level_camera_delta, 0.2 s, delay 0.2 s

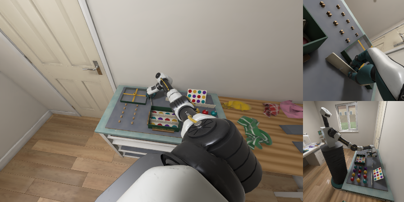R -8 671 620, -11 98 15, -98 -8 -16, 1, tips 15 39 125, 24 56 125, 6 55 125, -10 40 66, -22 39 59. Base. Head -42 49. Camera 717, 0 75 66, 100 0 0

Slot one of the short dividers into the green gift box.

R501494500500500500499t500512496i499495498m500495498r500500498l500500499 B500500500
